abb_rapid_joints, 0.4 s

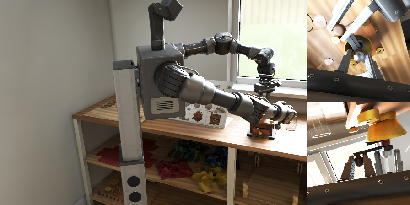R joints 64 -2 -84 34 -9 35 -121, 715 135 172, 28 95 -16, -96 29 2, 20. L joints 100 7 -123 57 -68 25 -116, 657 171 184, 0 0 -100, -98 -22 0, 34. Torso joints 833. Base. Camera -94 -1281 755, 8 94 -33, 99 -11 -6
T_ROB_R: MoveAbsJ [64.3,-1.7,-83.5,34.1,-8.6,34.8,-120.7], vmax, fine, tool0;
T_ROB_R: g_MoveTo 20.3;
T_ROB_L: MoveAbsJ [100.0,7.1,-122.6,56.8,-68.0,25.2,-115.7], vmax, fine, tool0;
T_ROB_L: g_MoveTo 34.5;
Set_torso [832.8];
Set_base [0.0,0.0,0.0];

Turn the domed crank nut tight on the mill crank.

T_ROB_R: MoveAbsJ [64.4,-1.3,-83.0,35.1,-9.1,34.2,-120.9], vmax, fine, tool0;
T_ROB_R: g_MoveTo 0.1;
T_ROB_L: MoveAbsJ [98.3,7.6,-116.9,54.8,-72.9,21.3,-66.3], vmax, fine, tool0;
Set_torso [829.6];
